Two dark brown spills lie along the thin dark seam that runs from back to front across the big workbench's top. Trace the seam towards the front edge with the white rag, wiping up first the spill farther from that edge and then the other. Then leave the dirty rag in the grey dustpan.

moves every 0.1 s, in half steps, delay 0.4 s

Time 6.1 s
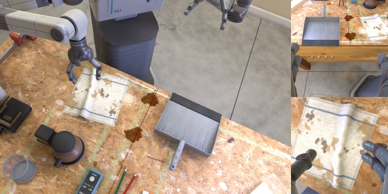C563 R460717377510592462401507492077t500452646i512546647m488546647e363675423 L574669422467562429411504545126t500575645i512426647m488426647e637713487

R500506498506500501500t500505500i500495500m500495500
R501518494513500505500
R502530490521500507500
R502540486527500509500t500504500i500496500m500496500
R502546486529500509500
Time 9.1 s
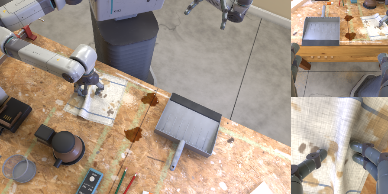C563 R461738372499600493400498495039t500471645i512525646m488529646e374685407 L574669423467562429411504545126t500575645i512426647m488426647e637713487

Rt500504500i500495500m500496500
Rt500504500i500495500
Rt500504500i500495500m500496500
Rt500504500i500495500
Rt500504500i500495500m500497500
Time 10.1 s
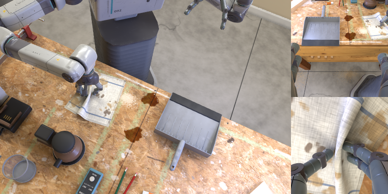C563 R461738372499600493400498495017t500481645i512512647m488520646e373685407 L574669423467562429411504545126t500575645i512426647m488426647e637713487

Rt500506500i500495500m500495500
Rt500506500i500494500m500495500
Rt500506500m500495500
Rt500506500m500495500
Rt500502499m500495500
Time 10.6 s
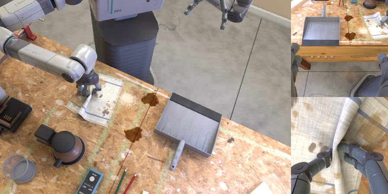C563 R461738372499600493400498495004t500488646i512505647m488514647e374685407 L574669422467562429411504545126t500575645i512426647m488426647e637713487

R498492501m500495500
R498480501m500494500
R500466502498498500500m500494500e505488495
R504454501498496500500t500503499m500499499
R507446496494492499500t500515493i500488494m500491495
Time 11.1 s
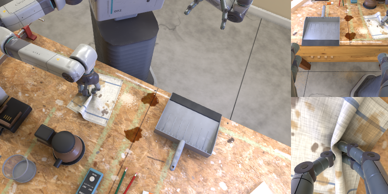C563 R461738372499600493400498495000t500491647i512504648m488508647e374685407 L574669423467562429411504545126t500575645i512426647m488426647e637713487

R511444490488484499500t500526486i500480488m500483490
R516442486484476500500t500531480i500474484m500477487
R519444484484474500500m500478487
R519442484482474497500
R519444484482474497500
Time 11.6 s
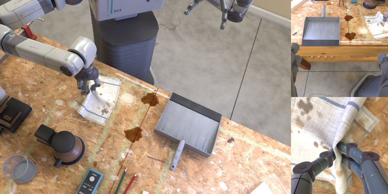C563 R462728371500599490401499490000t500491646i512503648m488504647e374682406 L574669423467562429411504545126t500575645i512426647m488426647e636713487

R516448486482476497500
R514458487486480498500
R508472492490486499500
hold
R500496502
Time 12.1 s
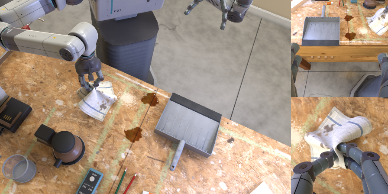C563 R467713366505596474406496467000t500492646i512502647m488503646e376680404 L574669423467562429411504545126t500575645i512426647m488426647e636713487

hold
hold
hold
hold
R499496504
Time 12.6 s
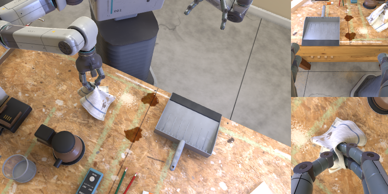C563 R469708364508595469409494459000t500493646i512502647m488503646e377679403 L574669422467562429411504545126t500575645i512426647m488426647e636713487

hold
hold
R500496502
hold
R503488495500498500500
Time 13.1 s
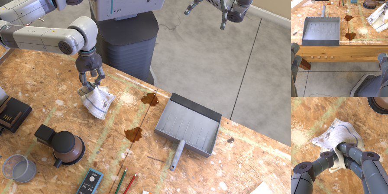C563 R469708364508595469409494459000t500493646i512502647m488503646e377679403 L574669422467562429411504545126t500575645i512426647m488426647e636713487

R514472479498494500500
R525456461496492499500
R533442444494490499500e546488458
R541440430494486499500e551484455
R547452423494486499500
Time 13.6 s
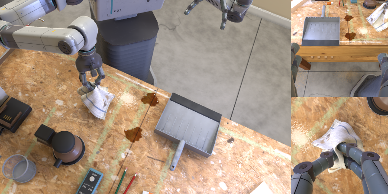C563 R469707363508595469409494458000t500493646i512502647m488503646e377679403 L574669423467562429411504545126t500575645i512426647m488426647e636713487

R550470418492486498500
R551484416492488498500
R551498414492488498500
R551510414492488498500
R546530425494490499500
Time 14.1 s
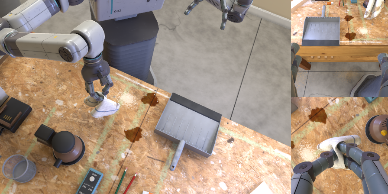C563 R480694344513593466414493449000t500493645i512502647m488503646e389676392 L574669422467562429411504545126t500575645i512426647m488426647e637713487

R538556448495492497500
R528578470
R517590492496498499500
R514588508
R519582515
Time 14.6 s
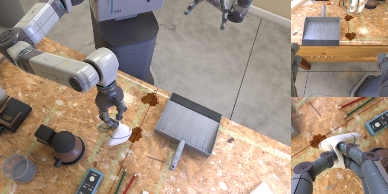C563 R494698322518592464420492440000t500493645i512502647m488503646e404677383 L574669422467562429411504545126t500575645i512426647m488426647e637713487

R524580519
R532572521
R534562521
R530550520
R523536516
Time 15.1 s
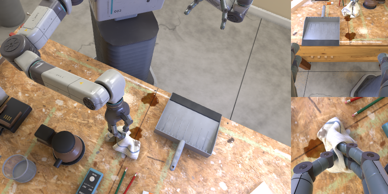C563 R500721321519591463421491439000t500493645i512502647m488503646e405686383 L574669423467562429411504545126t500575645i512426647m488426647e637713487

R517528515
R510516509
R505506505
hold
hold
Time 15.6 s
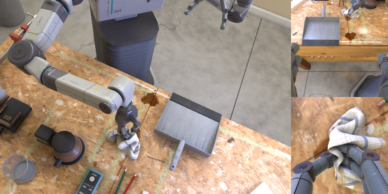C563 R508736325519591462421491439000t500493645i512502647m488503646e409692382 L574669423467562429411504545126t500575645i512426647m488426647e637713487

hold
R517504504502496500500
R535504507500494500500
R534502513500494500500
R515502520500496498500
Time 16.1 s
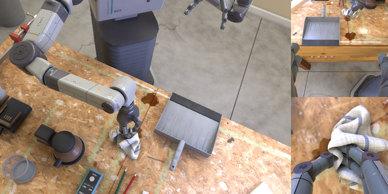C563 R509737326519591462421491439000t500493645i512502647m488503646e410693382 L574669423467562429411504545126t500575645i512426647m488426647e637713487

R493502529
R476502537502500500500
R469502540
R469502540e471494509
R481502532504500501500
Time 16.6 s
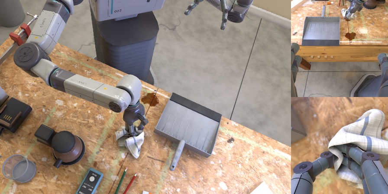C563 R514737329521591463424491436000t500493645i512502647m488503646e414693381 L575669422467562429411504545126t500575645i512426647m488426647e637713487

R500502525504498501500
R521502516502494500500
R538502512500492500500
R547502508500492500500
R547502508500490500500
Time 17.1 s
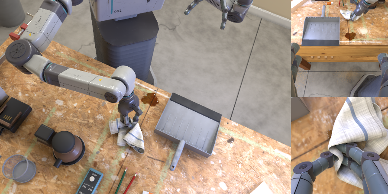C563 R509737338520591464424492436000t500493645i512502647m488503646e407692383 L574669423467562429411504545126t500575645i512426647m488426647e637713486

R532502512500492500500
R515502520
R493502529500498500500
R476502537
R467502541502500500500
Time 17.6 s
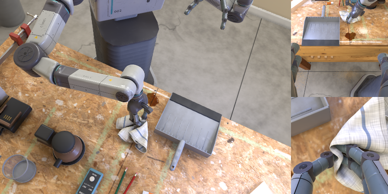C563 R519737340522591466429491430000t500493645i512502647m488503646e414693380 L574669423467562429411504545126t500575645i512426647m488426647e637713486

R467502539
R481502532504500501500
R500502525502496500500
R523502516502494500500
R539502510500492500500
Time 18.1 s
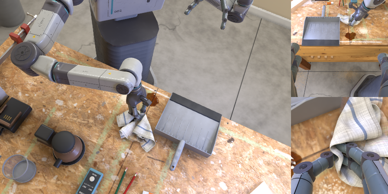C563 R516737348523591466429491430000t500493645i512502647m488503646e411693381 L574669423467562429411504545126t500575645i512426647m488426647e637713486

R547502508500492500500
R546502508500492500500
R532502512500492500500
R515502520500494500500
R493502529
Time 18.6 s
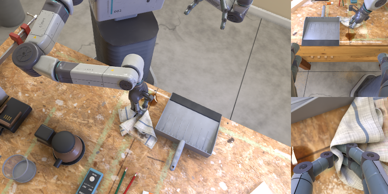C563 R521738353524592468433492426000t500493645i512502647m488503646e412694381 L574669423467562429411504545126t500575645i512426647m488426647e637713486

R478502536
R479502526
R489502510502500500500
hold
R498502501
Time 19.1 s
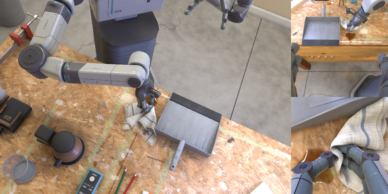C563 R525738357525592469436491423000t500493645i512502647m488503646e418694379 L575669423467562429411504545126t500575645i512426647m488426647e637713486

hold
hold
R483502516
R474502528
R480502528501498502500
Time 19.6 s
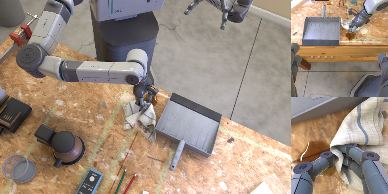C563 R524738359525592469436492423000t500493645i512502647m488503646e416694380 L574669423467562429411504545126t500575645i512426647m488426647e637713486

R498502522501496502500
R521502516502494500500
R537502509500492500500
R545502503500492500500
R545502503500492498500
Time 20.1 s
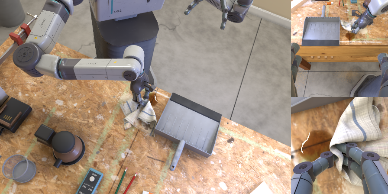C563 R521738364525592470437491423000t500493645i512502647m488503646e413694381 L574669423467562429411504545126t500575645i512426647m488426647e637713486

R530502510500494498500
R513502516500496500500
R492502525
R475502533500498500500
R466502537
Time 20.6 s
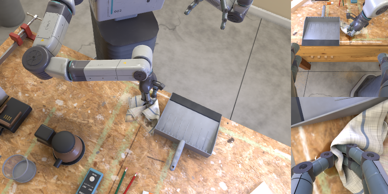C563 R531738365527592472442492419000t500493645i512502647m488503646e421695379 L574669423467562429411504545126t500575645i512426647m488426647e637713486

R466502537502498500500
R480502530
R498502522501496502500
R519502515501494502500
R537502508500492500500
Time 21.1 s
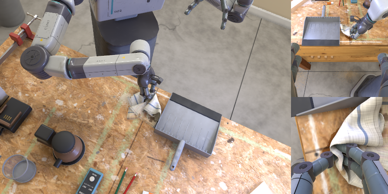C563 R527738373528592472444492418000t500493645i512502647m488503646e419695379 L575669423467562429411504545126t500575645i512426647m488426647e637713486

R545502503500492498500
R545502503500494498500
R530502510500494500500
R513502516
R492502525500496498500
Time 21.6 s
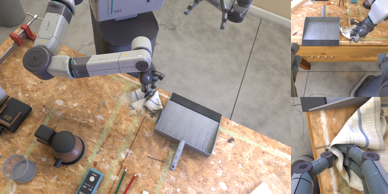C563 R531738376528592474448492415000t500493645i512502647m488503646e421695379 L574669423467562429411504545126t500575645i512426647m488426647e637713486

R475502535
R466502537502498500500
R466502535501498502500
R480502528501498502500
R498502522501496502500
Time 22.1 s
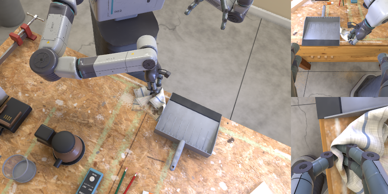C563 R535738380530592475452492413000t500493645i512502647m488503646e427696378 L575669423467562429411504545126t500575645i512426647m488426647e637713486

R519502515500494500500
R537502509500494500500
R545502503500494500500
R543498503500492498500t500527483i500477486m500480489
R527496509499494498500t500522488i500481490m500484492
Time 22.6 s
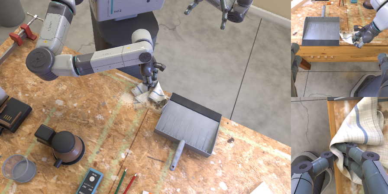C563 R532738387529593476454492412000t500493645i512502647m488504646e424696378 L574669423467562429411504545126t500575645i512426647m488426647e637713486

R510496517499496498500t500516492i500486493m500489495
R490496524500496500500t500515493i500487494m500490496
R476498529
R479498519
hold
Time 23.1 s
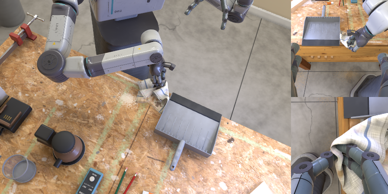C563 R541738389531592477459492409000t500493645i512502647m488504646e433697377 L575669422467562429411504545126t500575645i512426647m488426647e637713486

hold
R500498502
hold
hold
R495474495
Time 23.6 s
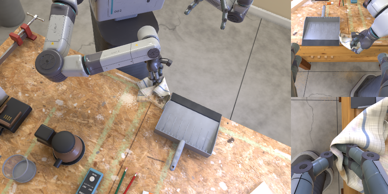C563 R538738393531592478460492409000t500493646i512502648m488504646e432697377 L574669423467562429411504545126t500575645i512426647m488426647e637712486

R491450487
R488430481
R488420476
R486412474
R487410472
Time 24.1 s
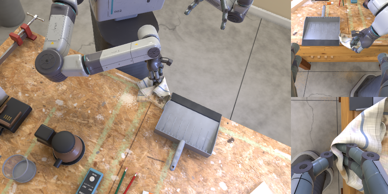C563 R538735392532592478460492409000t500493646i512502648m488504646e432696377 L575669423467562429411504545126t500575645i512426647m488426647e637713486

R489412472
R491412469
R499418463
R512424454500502500500
R528438441499504498500
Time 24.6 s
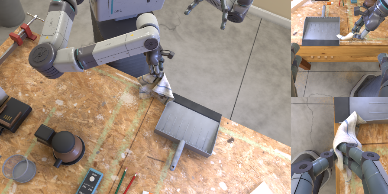C563 R535713385531592478460492409000t500493646i512502648m488504646e430687376 L574669423467562429411504545126t500575645i512426647m488426647e637713486

R542450432497506497500
R553470429497508497500t500516492i500486493m500488495
R562486429497508497500
R566496426497508495500t500519490i500483491m500486493
R568498429495508495500t500522487i500481489m500484491
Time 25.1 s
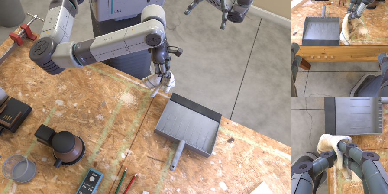C563 R539694372532592477459492409000t500493646i512502648m488504646e434677375 L574669423467562429411504545126t500575645i512426647m488426647e637713486

R565500430495508495500t500525485i500479488m500482490
R563500432495506495500t500527483i500477486m500480488
R554498442497506497500t500529481i500475485m500478487
R543498455497506497500
R523498475
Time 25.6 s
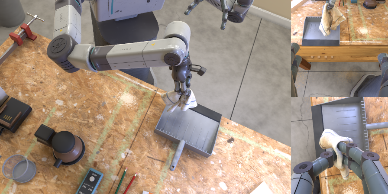C563 R557691352532591473452491413000t500493645i512502647m488504646e449672375 L575669423467562429411504545126t500575645i512426647m488426647e637712486

hold
Rt500527483i500477486m500480489
Rt500522488i500481490m500484492
Rt500516492i500486493m500489495
Rt500515493i500487494m500490496
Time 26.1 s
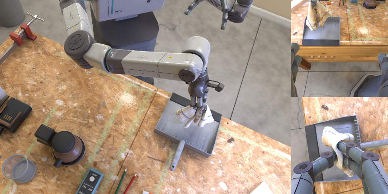C563 R568692339532590471448491415000t500493645i512502647m488503646e462670378 L575669423467562429411504545126t500575645i512426647m488426647e637712486

Rm500490495
hold
R498500501
R496516501
R496538499
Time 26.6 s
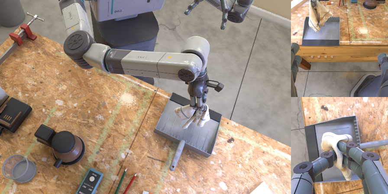C563 R568692339533590470448491415000t500493646i512502648m488504647e462670378 L575669423467562429411504545126t500575645i512426647m488426647e637712486

R497560497
R496574499
R496582499
R494582499
R494580499
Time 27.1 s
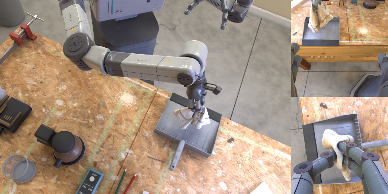C563 R568698339533590470448491415000t500493646i512502648m488504646e461672378 L575669423467562429411504545126t500575645i512426647m488426647e637712486

R496576499
R496564499
R496546501
R498532501
R498524501
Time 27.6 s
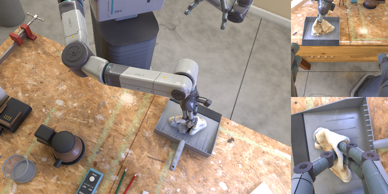C563 R568720338533590470448491415000t500493646i512502648m488504646e458683377 L575669423467562429411504545126t500575645i512426647m488426647e637712486

R498512501498502500500
hold
R498498501500500500500
hold
hold
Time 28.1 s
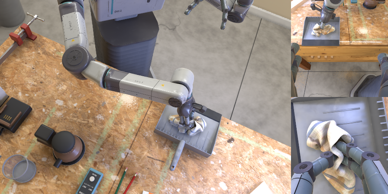C563 R568732338533590470448491415000t500493646i512502648m488504646e457688377 L575669423467562429411504545126t500575645i512426647m488426647e637712486

hold
hold
R496496501
hold
R496496501
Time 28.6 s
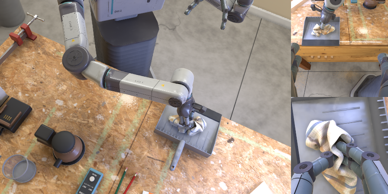C563 R568732338533590470447490415000t500493646i512502648m488504646e457689377 L575669423467562429411504545126t500575645i512426647m488426647e637712486

hold
hold
R498494501t500512494i500490495m500493496
R498492501t500496499i500507499m500508500
R498490501t500477500i500524500m500526501
